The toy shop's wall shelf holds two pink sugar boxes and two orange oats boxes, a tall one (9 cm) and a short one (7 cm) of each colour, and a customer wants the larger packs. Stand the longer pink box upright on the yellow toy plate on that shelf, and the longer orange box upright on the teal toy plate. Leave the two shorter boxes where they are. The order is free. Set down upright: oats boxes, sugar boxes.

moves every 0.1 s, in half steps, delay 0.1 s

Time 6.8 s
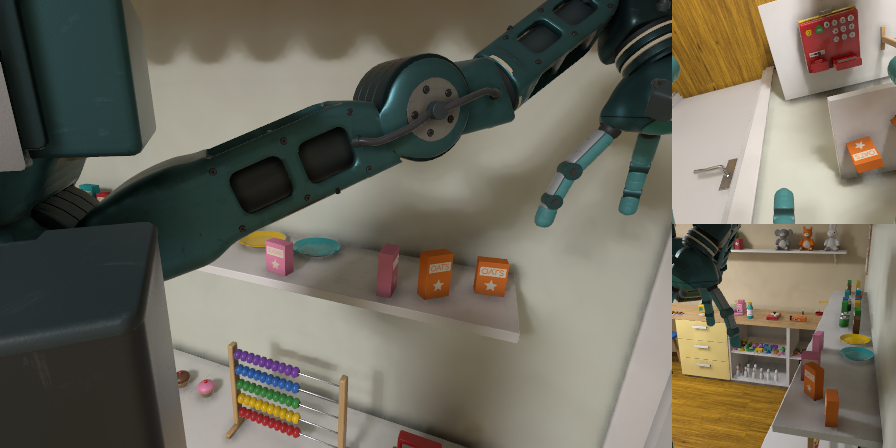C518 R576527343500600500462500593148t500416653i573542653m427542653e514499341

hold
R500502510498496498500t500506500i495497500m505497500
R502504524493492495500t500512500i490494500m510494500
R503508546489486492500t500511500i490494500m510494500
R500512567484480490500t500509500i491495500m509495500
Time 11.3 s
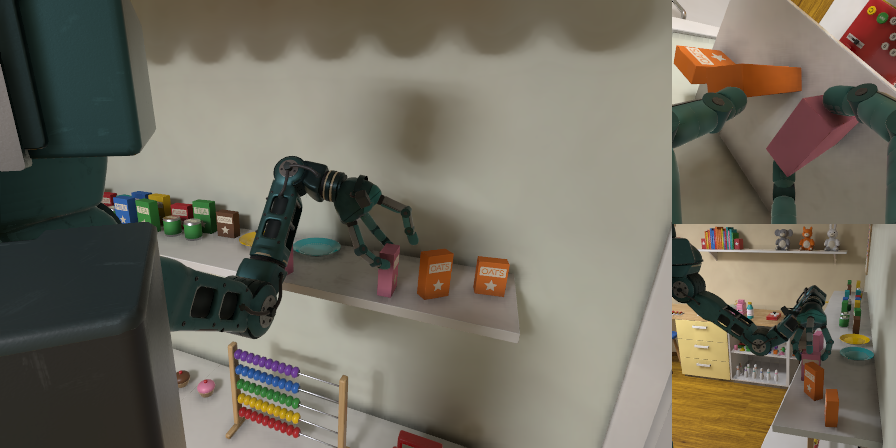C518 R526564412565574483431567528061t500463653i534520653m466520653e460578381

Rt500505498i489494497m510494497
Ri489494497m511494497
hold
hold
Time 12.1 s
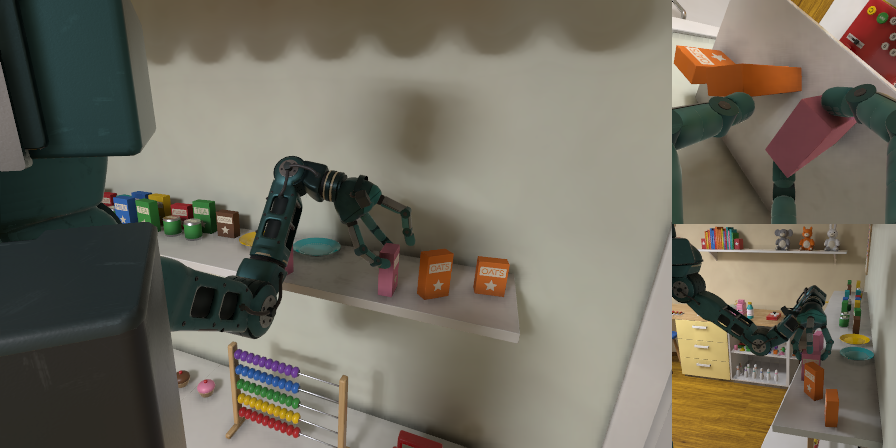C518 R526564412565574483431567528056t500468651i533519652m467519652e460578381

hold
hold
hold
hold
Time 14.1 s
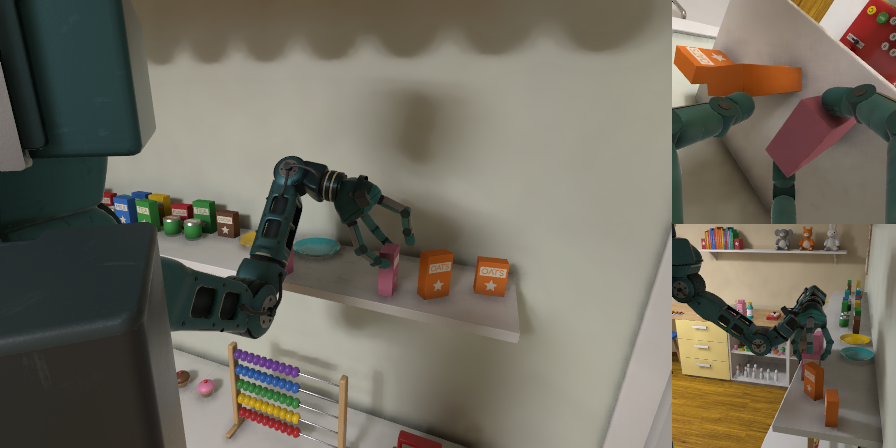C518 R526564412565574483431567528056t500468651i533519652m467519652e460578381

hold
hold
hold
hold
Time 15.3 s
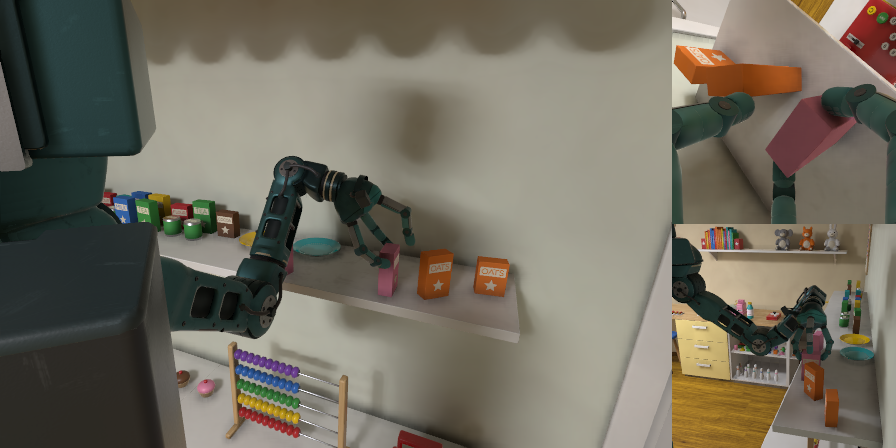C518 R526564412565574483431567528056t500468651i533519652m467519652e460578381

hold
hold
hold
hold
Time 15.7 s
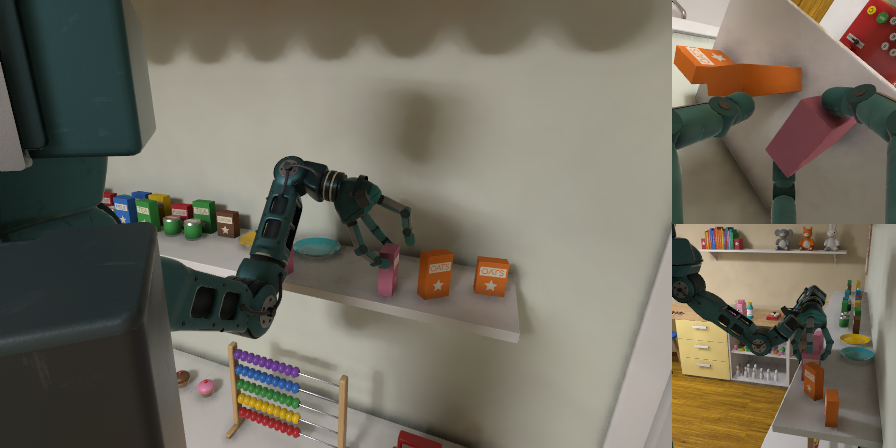C518 R526564412565574483431567528056t500468651i533519652m467519652e460578381

hold
R500494500
R500484500
R500474500
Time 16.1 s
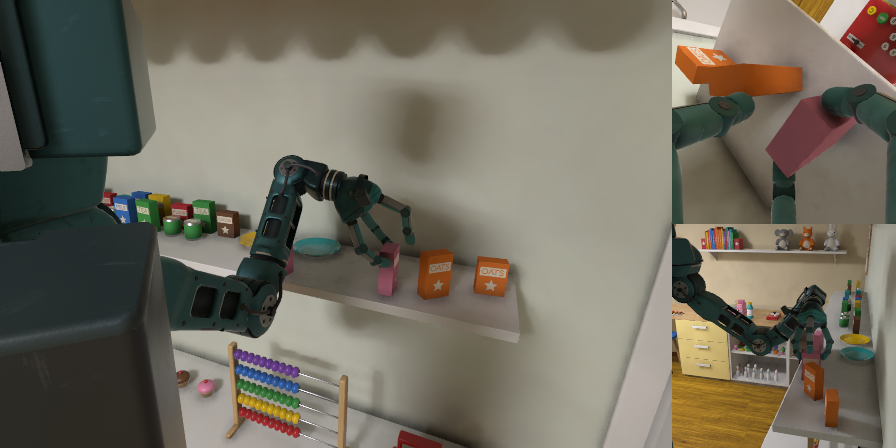C518 R526563412565574483431567528056t500468651i533519652m467519652e460578381

R500468500
R500468498
R500472498
R500482500
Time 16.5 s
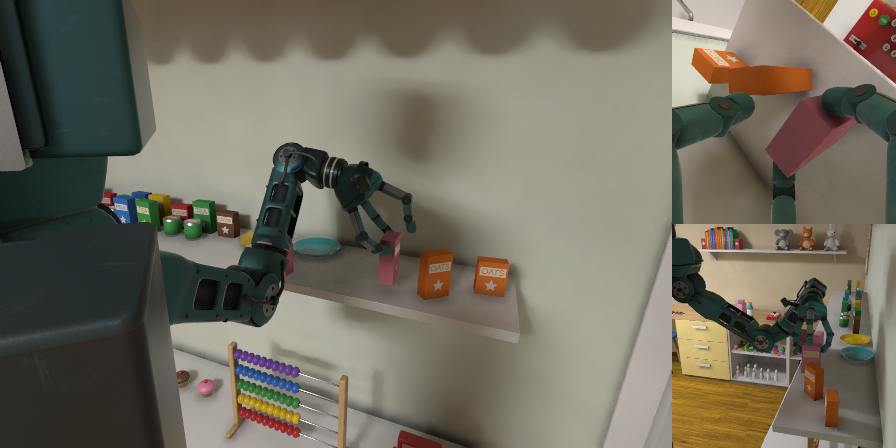C518 R526556412565574483431567528056t500468651i533519652m467519652e461573384

R500492500
hold
hold
hold
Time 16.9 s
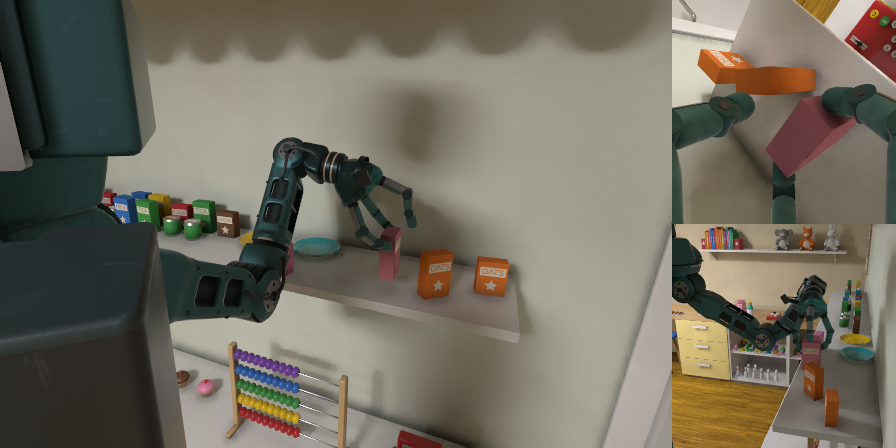C518 R526555412565574483431567528056t500468651i533519652m467519652e462572384

hold
hold
hold
hold
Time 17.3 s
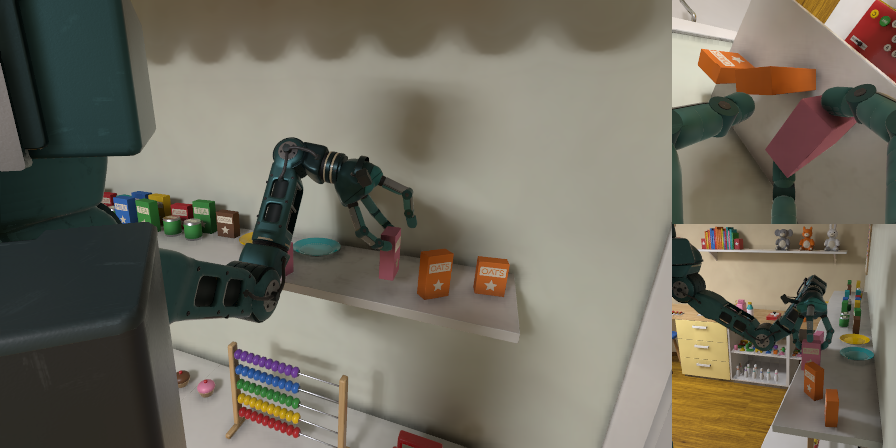C518 R526555412565574483431567528056t500468651i533519652m467519652e462572384

hold
hold
hold
hold
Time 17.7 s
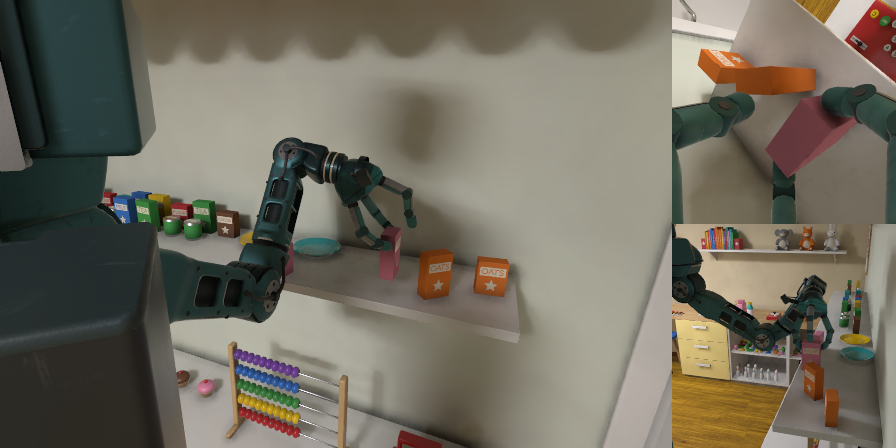C518 R526555412565574483431567528056t500468651i533519652m467519652e462572384

hold
hold
hold
hold
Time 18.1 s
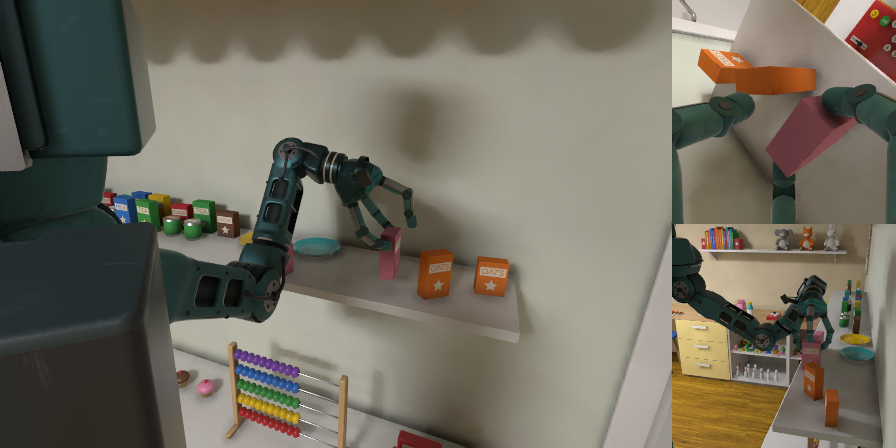C518 R526555412565574483431567528056t500468651i533519652m467519652e462572384

hold
hold
hold
hold
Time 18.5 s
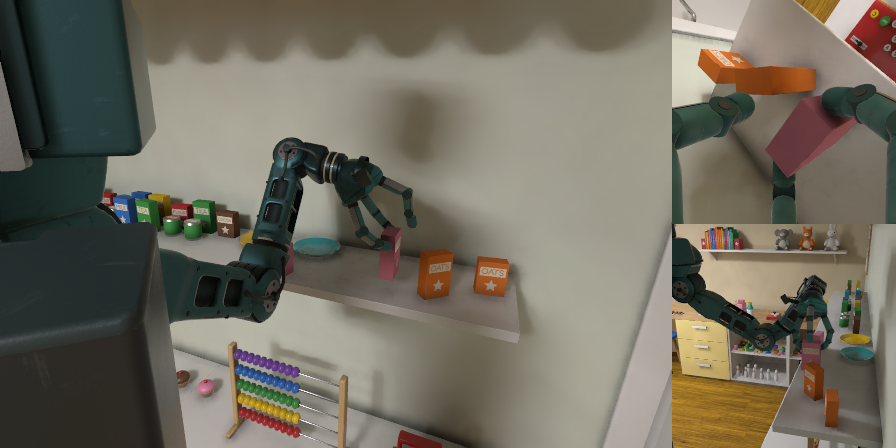C518 R526555412565574483431567528056t500468651i533519652m467519652e462572384

hold
hold
hold
hold
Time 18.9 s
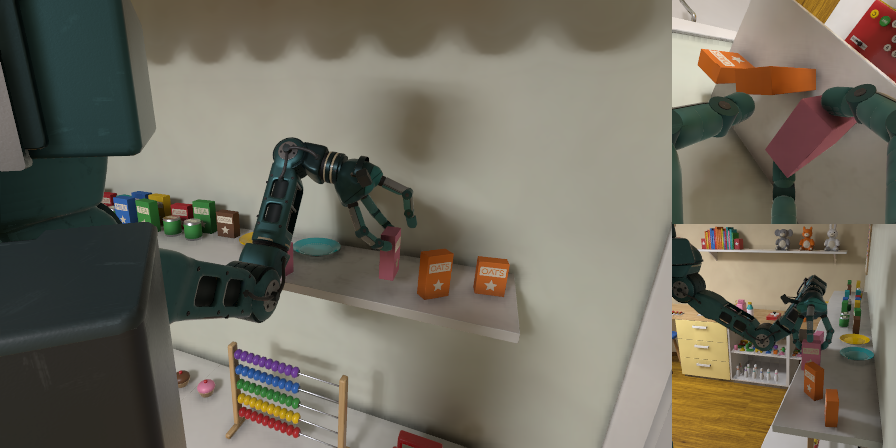C518 R526555412565574483431567528056t500468651i533519652m467519652e462572384

hold
hold
hold
hold
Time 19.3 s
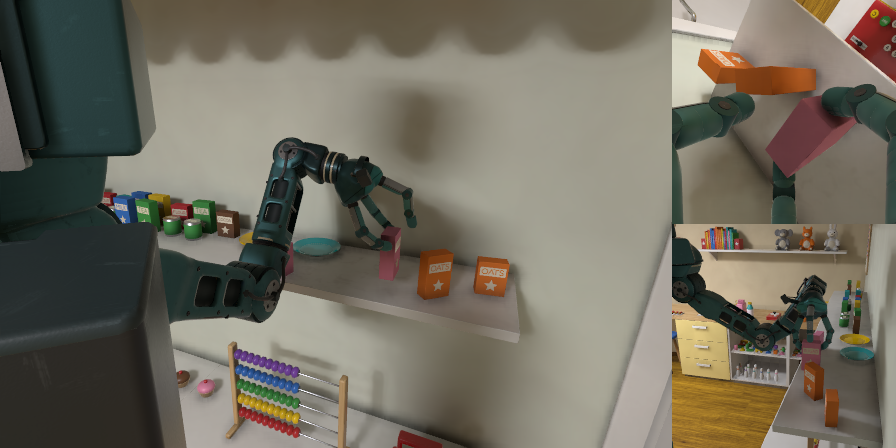C518 R526555412565574483431567528056t500468651i533519652m467519652e462572384

hold
hold
hold
hold
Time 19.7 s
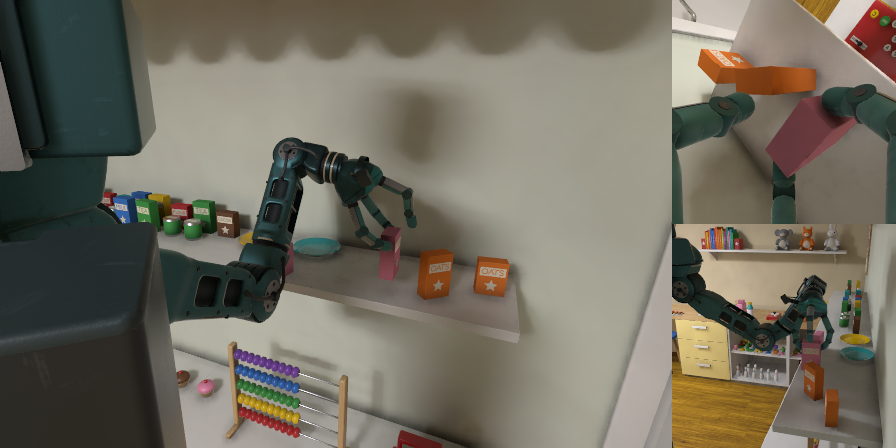C518 R526555412565574483431567528056t500468651i533519652m467519652e462572384

hold
hold
hold
hold
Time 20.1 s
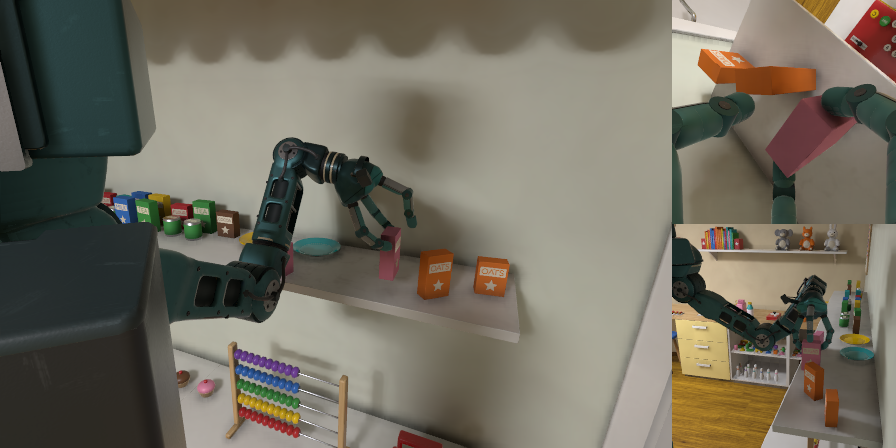C518 R526555412565574483431567528056t500468651i533519652m467519652e462572384

hold
hold
hold
hold
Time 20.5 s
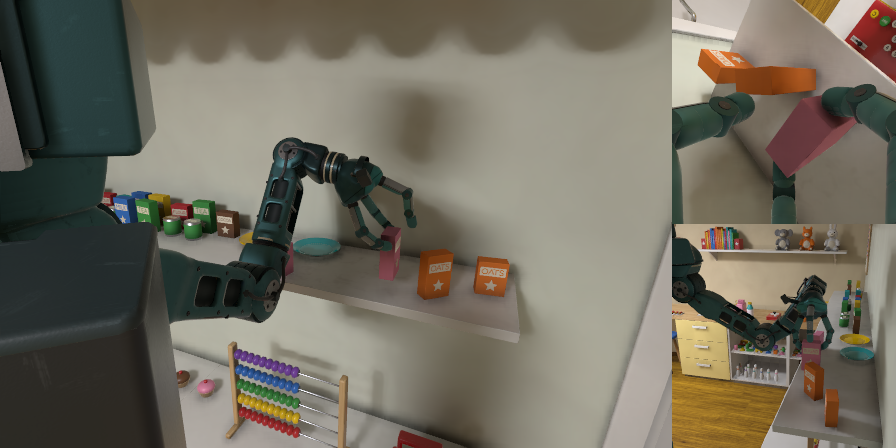C518 R526555412565574483431567528056t500468651i533519652m467519652e462572384

hold
hold
hold
hold
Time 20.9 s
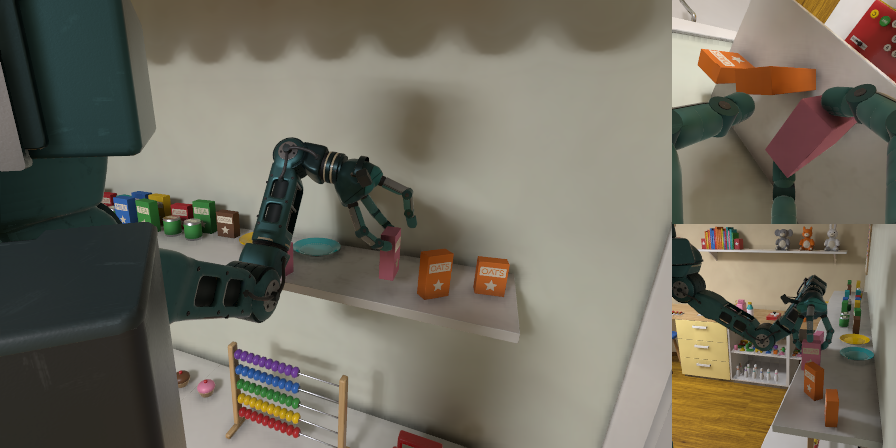C518 R526555412565574483431567528056t500468651i533519652m467519652e462572384

R488498512500496500500
R472498527500492500500
R456498541500488500500
R441498553500484500500
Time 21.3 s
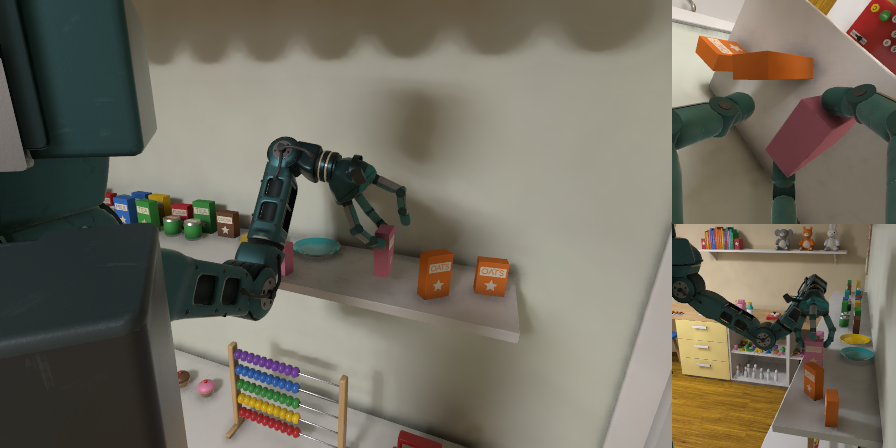C518 R521555417566574487430567524056t500468651i533519652m467519652e458572386

R433496563500482500500
R429496567500480502500
R427498568500478502500
R427498568500478500500
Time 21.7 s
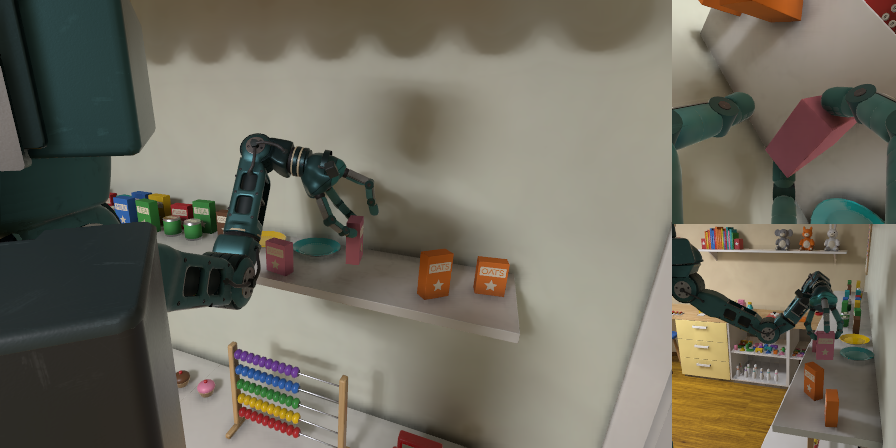C518 R506554432567575496426566513056t500468651i533519652m467519652e448569390

R425496568500478500500
R425496566502478502500
R425496566502476502500
R425496566500476500500
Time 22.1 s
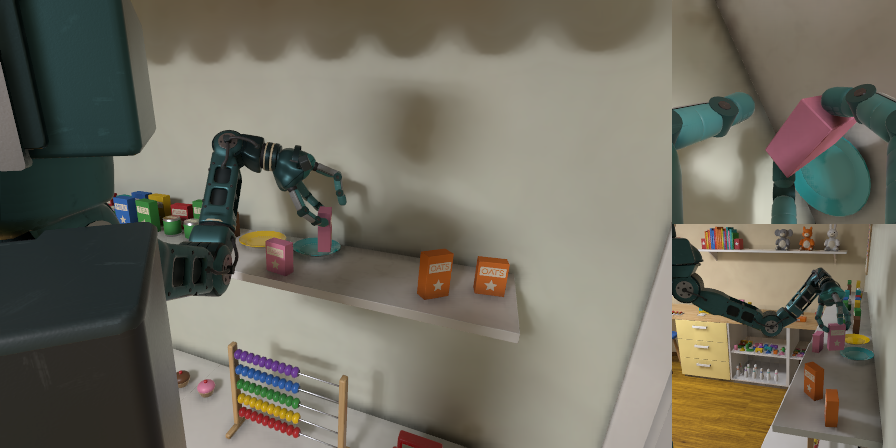C518 R492553445566575506425566503056t500468651i533519652m467519652e441566392

R425494566500476500500
R425496564500476502500
R425500564500476502500
R425502564502476500500
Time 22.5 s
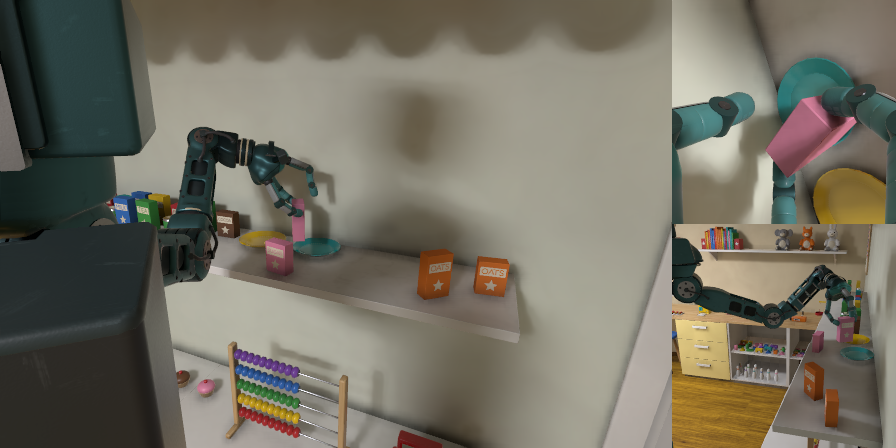C518 R474553461564575518426566488056t500468651i533519652m467519652e429560394

R424506562502476500500
R426510560500476502500
R435514552500478502500
R448516542500482502500
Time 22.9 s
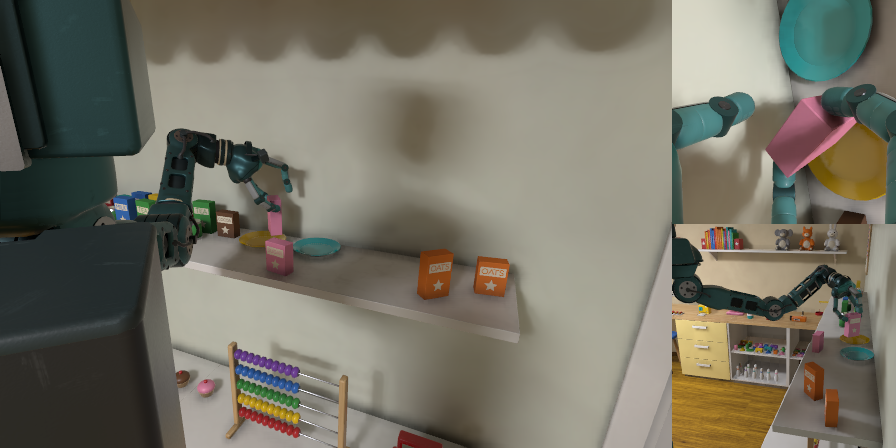C518 R460554472560575528428566477056t500468651i533519652m467519652e424555395

R462516532500486500500
R473512522502488500500
R485508510
R496502503
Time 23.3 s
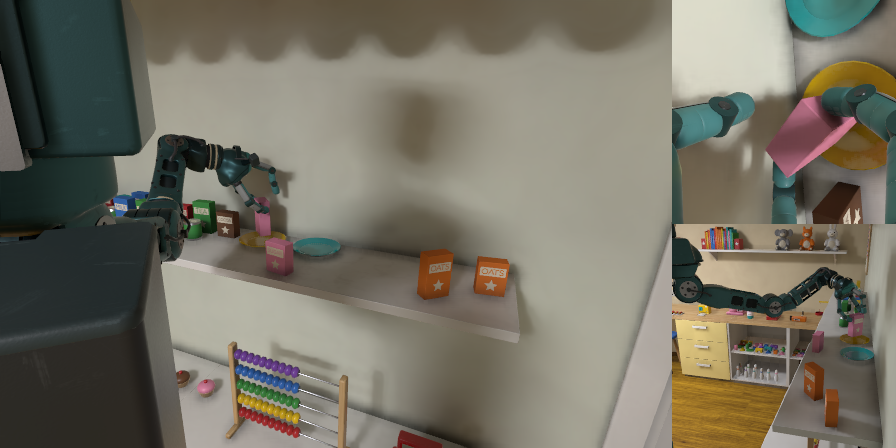C518 R452558479557575534431566471056t500468651i533519652m467519652e420553395

hold
hold
hold
hold
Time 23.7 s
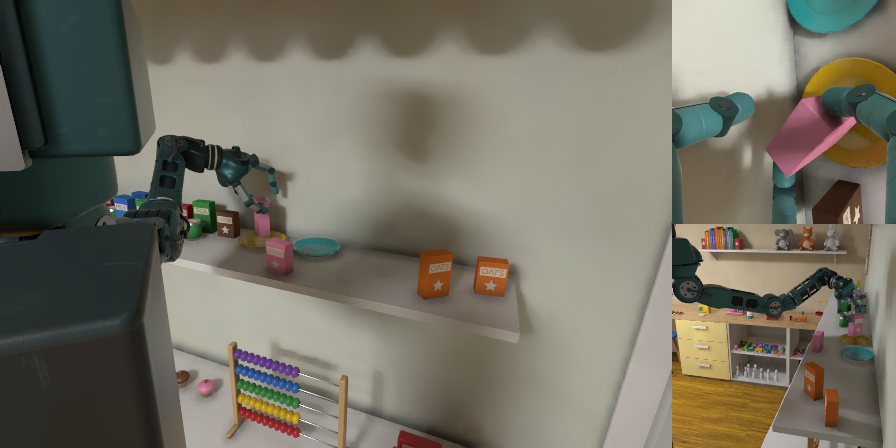C518 R452558479557575534431566471056t500468651i533519652m467519652e420553395

hold
hold
hold
hold
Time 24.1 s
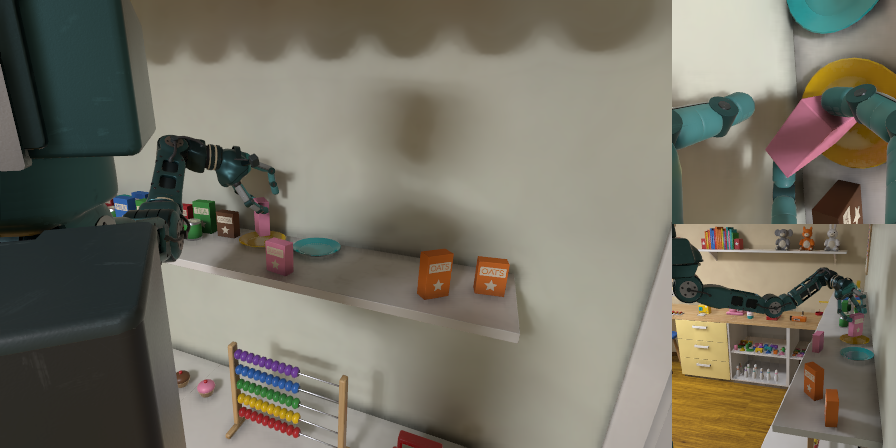C518 R452558479557575534431566471056t500468651i533519652m467519652e420553395

hold
hold
hold
hold
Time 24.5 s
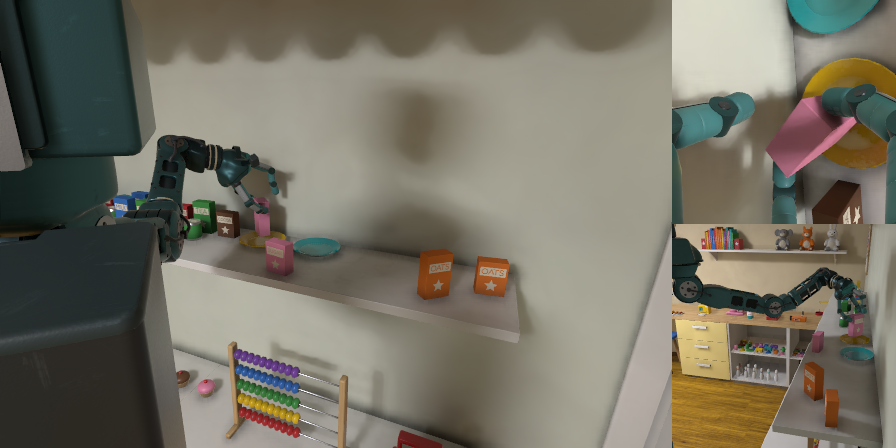C518 R452558479557575534431566471056t500468651i533519652m467519652e420553395

hold
hold
hold
hold
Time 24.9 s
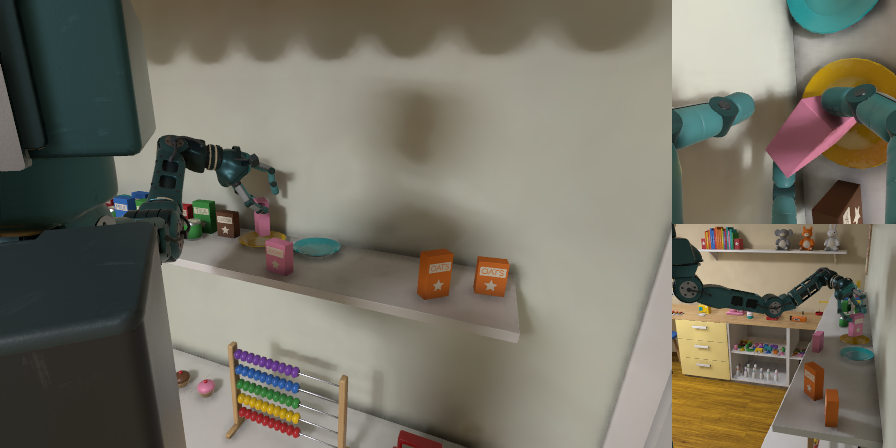C518 R452558479557575534431566471056t500468651i533519652m467519652e420553395

hold
hold
hold
hold
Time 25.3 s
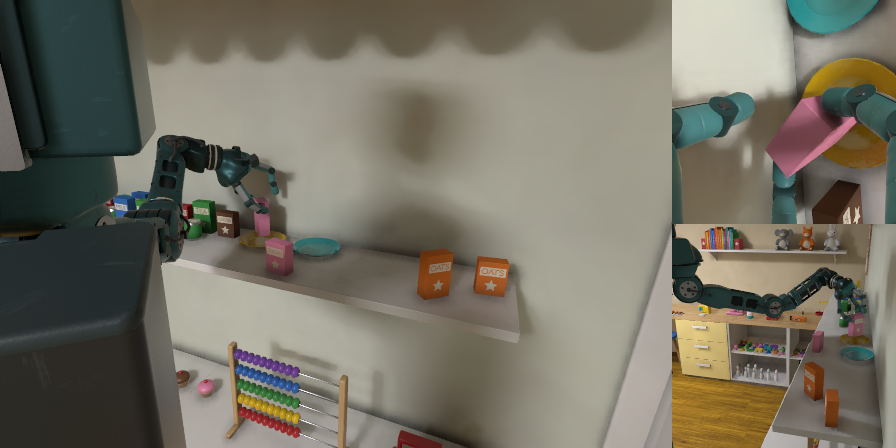C518 R452558479557575534431566471056t500468651i533519652m467519652e420553395

hold
hold
hold
hold
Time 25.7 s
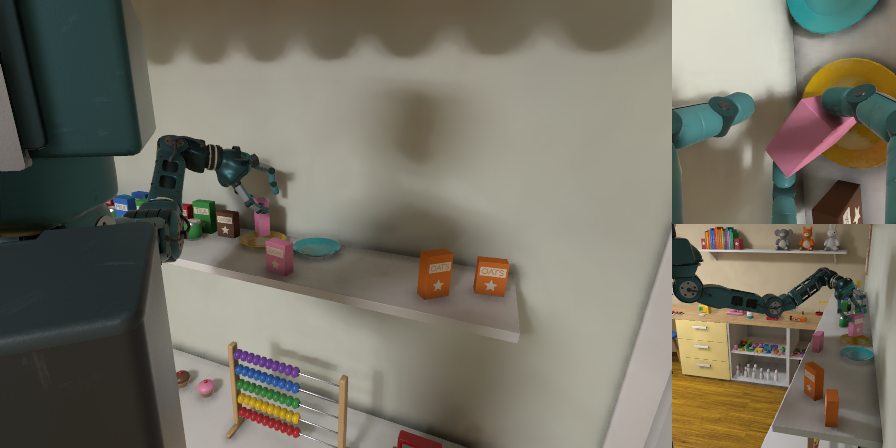C518 R452558479557575534431566471056t500468651i533519652m467519652e420553395

hold
hold
hold
hold
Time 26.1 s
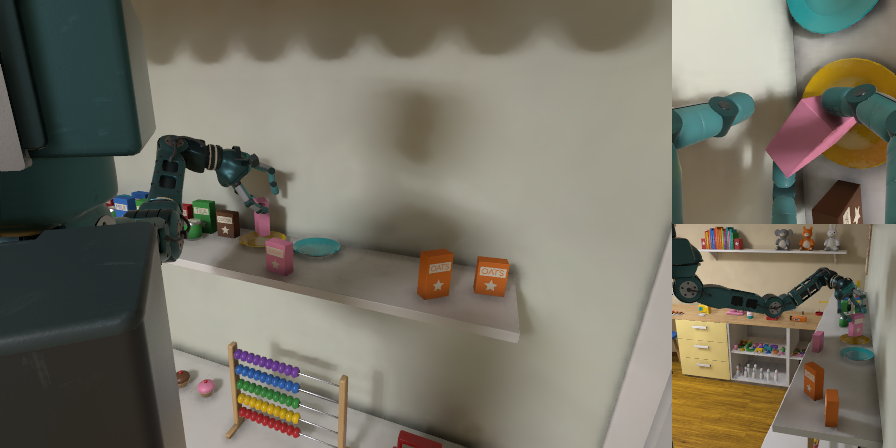C518 R452558479557575534431566471056t500468651i533519652m467519652e420553395

hold
hold
hold
hold
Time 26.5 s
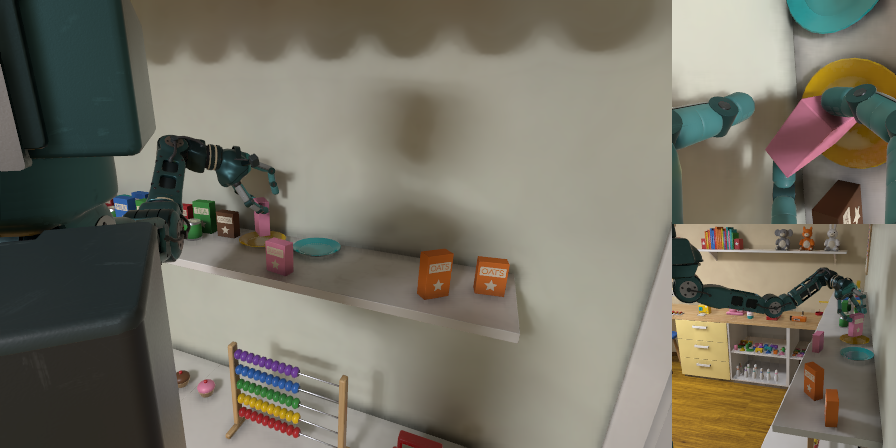C518 R452558479557575534431566471056t500468651i533519652m467519652e420553395

hold
hold
hold
hold
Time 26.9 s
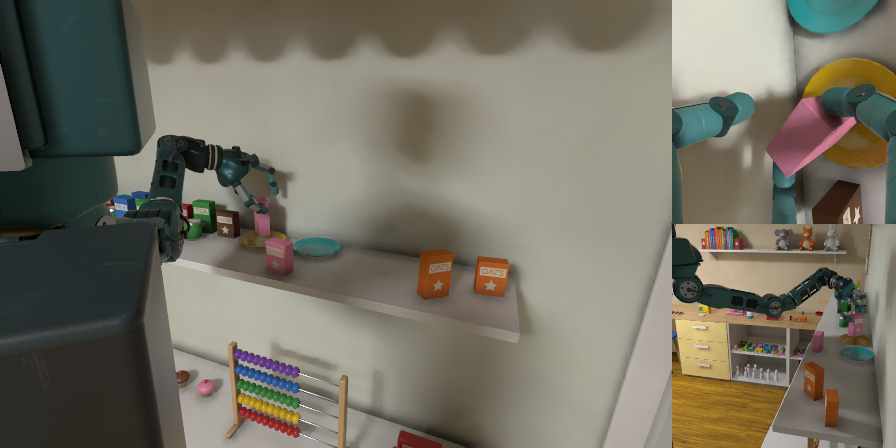C518 R452558479557575534431566471056t500468651i533519652m467519652e420553395

hold
R500510500
R500520500
R500524500
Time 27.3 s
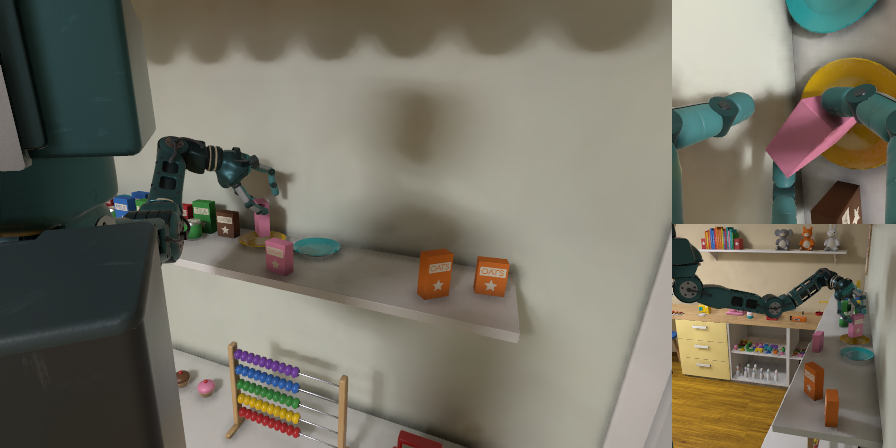C518 R452559479557575534431566471056t500468651i533519652m467519652e420553395

R500520500
R500514500
R500510500
hold
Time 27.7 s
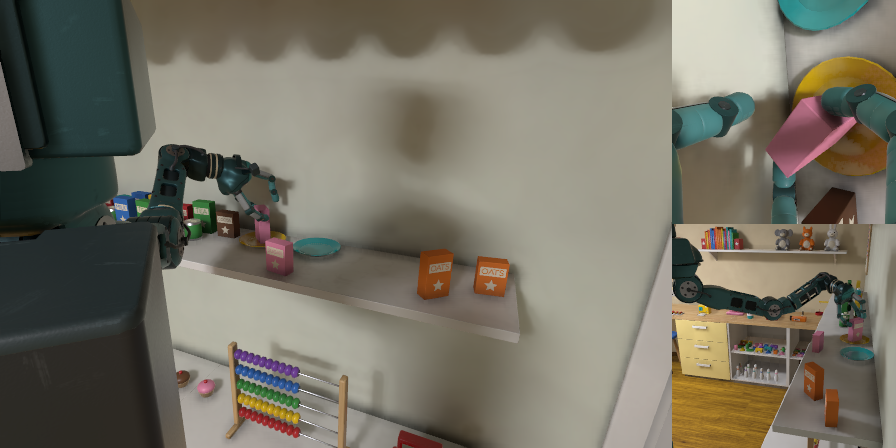C518 R452563479557575534431566471056t500468651i533519652m467519652e420556394

hold
hold
hold
hold
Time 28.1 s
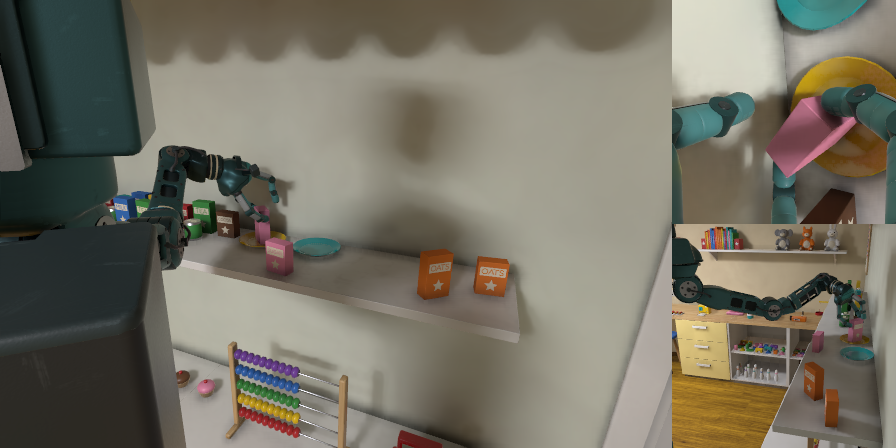C518 R452563479557575534431566471056t500468651i533519652m467519652e420556394

hold
hold
Rt500499500i491495498m509495498
Rt500494501i498499499m503498499
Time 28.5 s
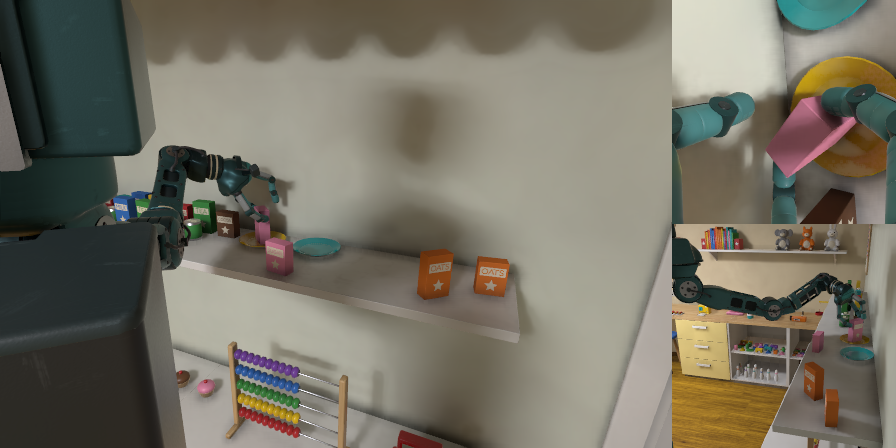C518 R452563479557575534431566471056t500468651i533519652m467519652e420556394

Rt500487501i505503500m495503500
Rt500486501i508505500m492505500
Rt500490501i508505501m492505501
hold
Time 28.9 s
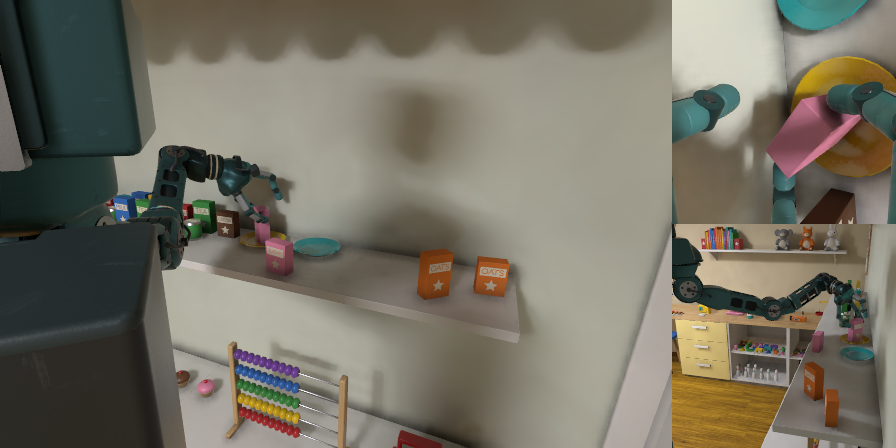C518 R452563479557575534431566471076t500454652i540523652m460523652e420556394

Ri502501500m498501500
hold
R498496498t500495500i504502500m496502500
R491488495t500492500i507504500m493504500
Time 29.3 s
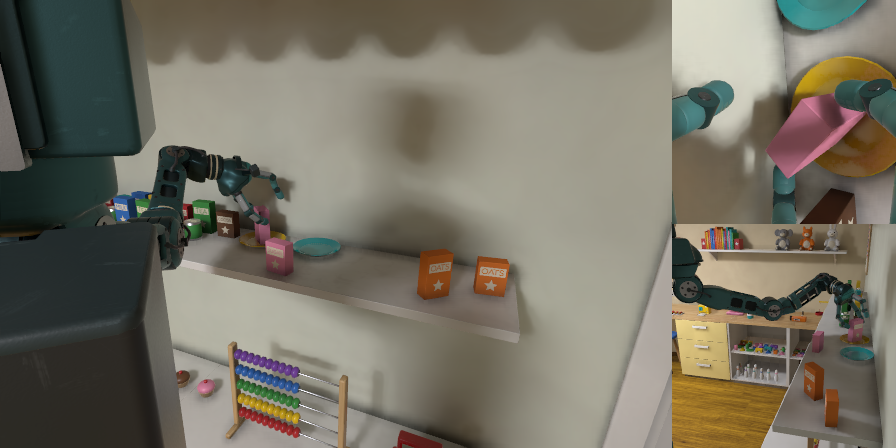C518 R452563479557575534431566471080t500452653i542524652m458524652e420556394

R483478493
R474470488
R467462485m499501500
R463454483
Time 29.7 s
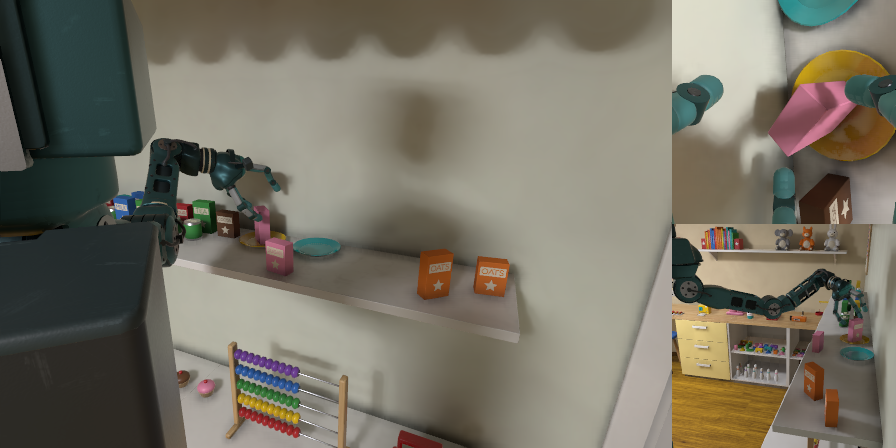C518 R447557477557575534431566471095t500444653i548528653m452528653e417554394

R465456485
R472466488
R483478493
R491490497
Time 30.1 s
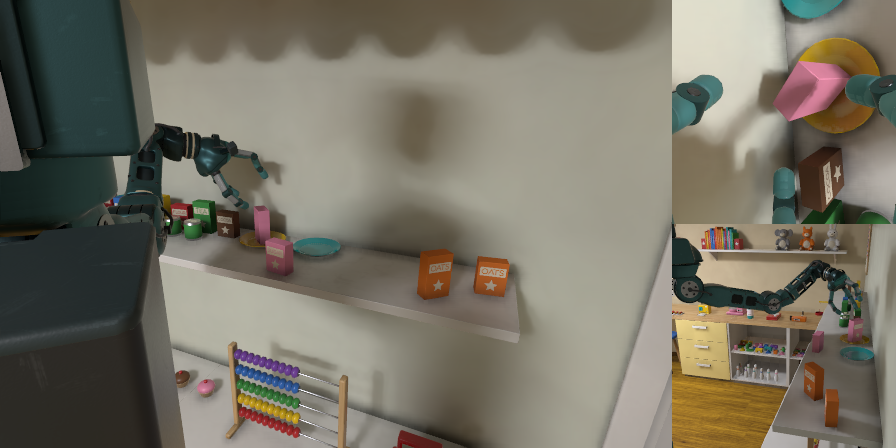C518 R441550474557575534431566471095t500444653i548528653m452528653e413551394

hold
hold
R517498489500504502500t500505500i496498500m504498500
R537496476502506502500
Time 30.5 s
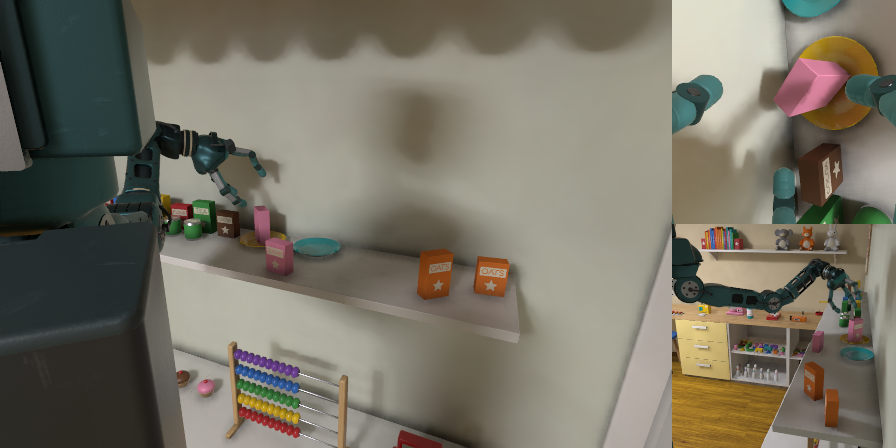C518 R442549473557575534430566471094t500445653i548528653m452528653e413551394

R559496463505510503500t500501500i499499500m501500500
R576498454505514505500t500504500i494497500m506497500
R587500446505516505500t500501500i498499500m502499500
R588502442503516506500t500503500i496498500m504498500
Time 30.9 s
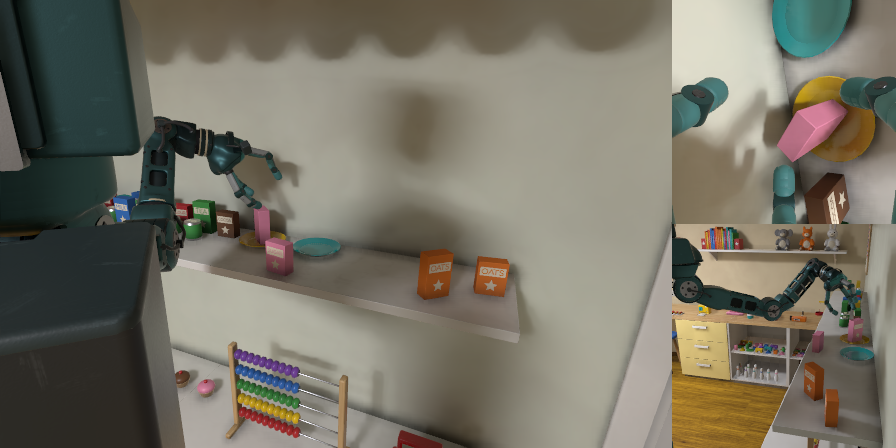C518 R457549464557576532426564480083t500450653i543525653m457525653e421559393

R588502440503516506500t500499500i501500500m499501500
R586504440505514505500
R586506440505514503500t500499500
R586506440503516504500
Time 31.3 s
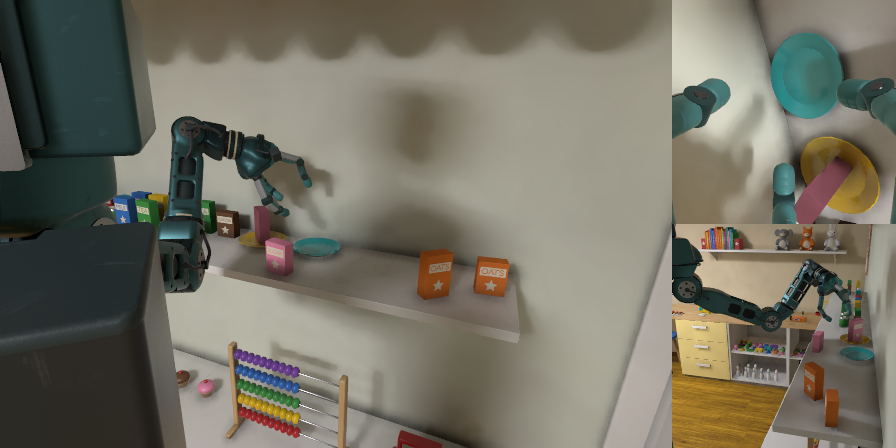C518 R476549451557577528422561490084t500449653i543525653m456525653e432567391

R586506440503516506500
R586506440505514505500
R586508438505514505500
R583508437505514503500
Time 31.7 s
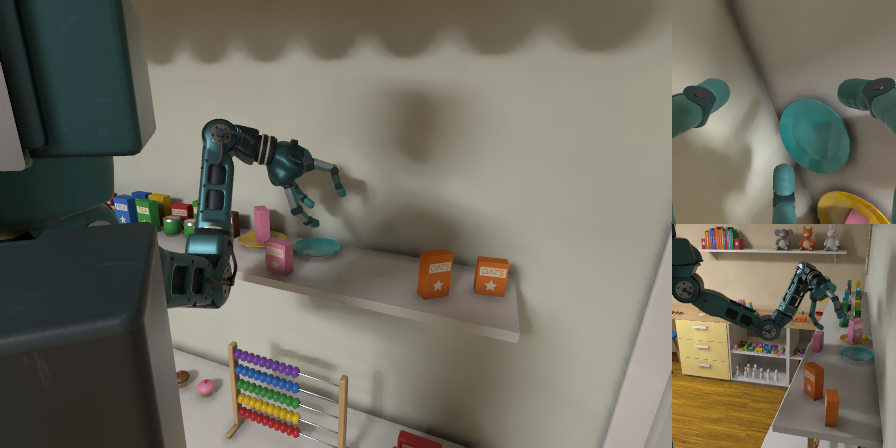C518 R494551438556579525419558501084t500449653i543525653m456525653e444572389

R583508437505514503500
R583508437505514503500
R583508435505512505500
R581508435505512505500
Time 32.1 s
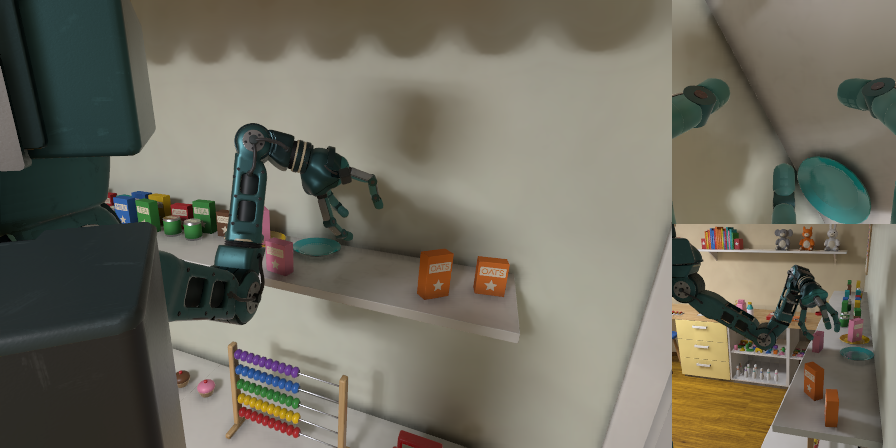C518 R510553426556579523418556510084t500449653i543525653m456525653e453575385

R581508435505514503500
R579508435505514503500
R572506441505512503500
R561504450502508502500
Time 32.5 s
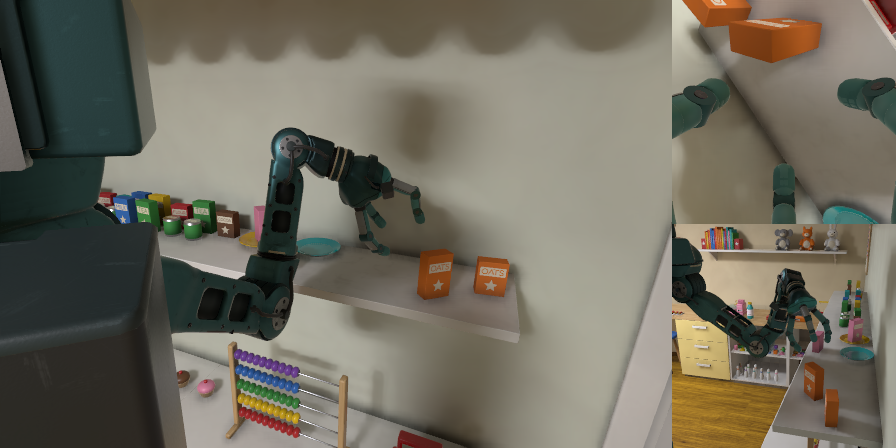C518 R529555410556581520417552521084t500449653i543525653m456525653e469577378

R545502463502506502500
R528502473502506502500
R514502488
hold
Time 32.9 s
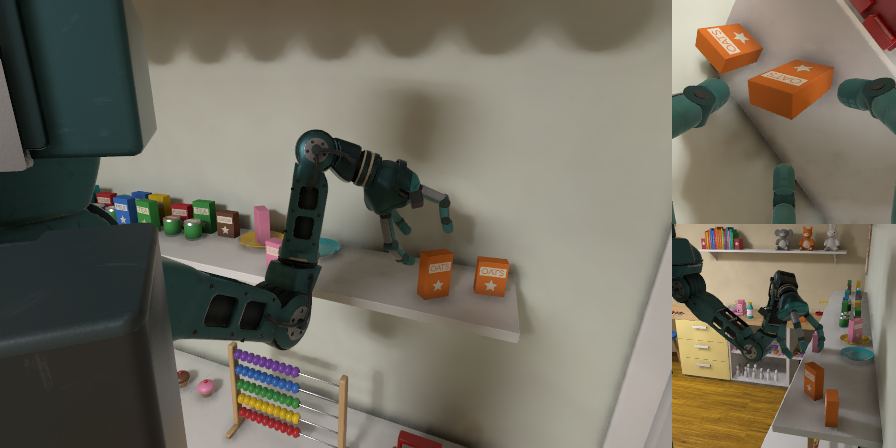C518 R536555404555581519417551524084t500449653i543525653m456525653e474577375

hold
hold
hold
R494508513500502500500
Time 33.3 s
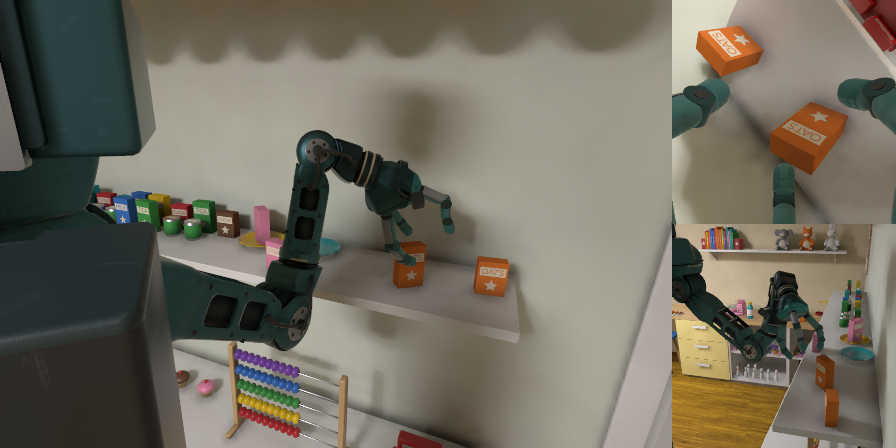C518 R536555405555581519417551524084t500449653i543525653m456525653e475577374

R488516530500504500500
R482524543500506500500
R483530547500506500500
R489536546500506500500
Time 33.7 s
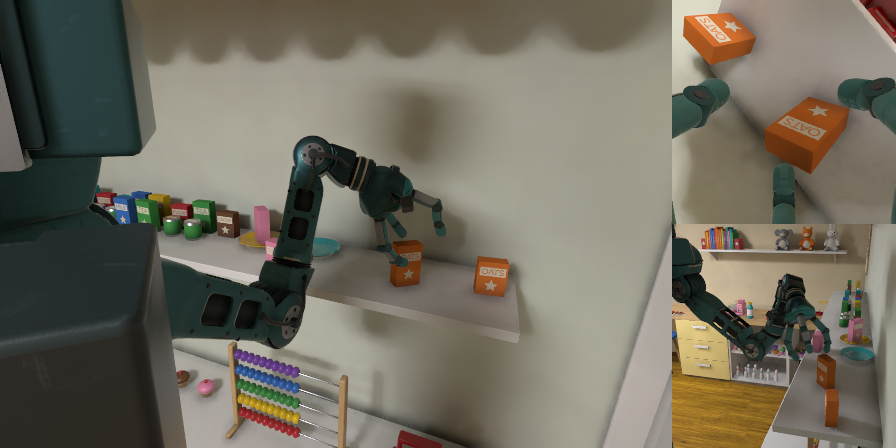C518 R533560412556581517418551528084t500449653i543525653m456525653e470578377

R498538539500506500500t500503500i498499500m502499500
R510534523t500508500i493496500m507496500
R516530510t500512500i490494500m510494500
R517524504t500501500i499499500m502499500
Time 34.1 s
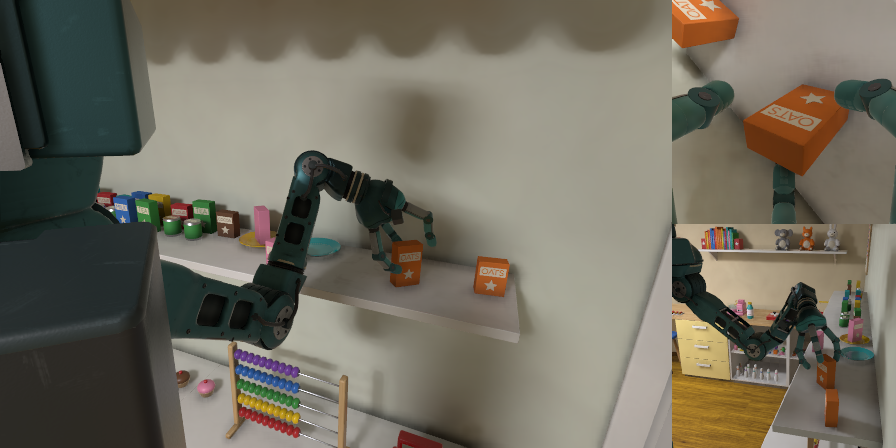C518 R534567418556581515419551530071t500456653i538522653m461522653e468580376

R512518502t500505499i494496499m506496499
R506508501t500503500i498499500m502499500
Rt500502500m502499500
Rt500505499i494496499m506496499
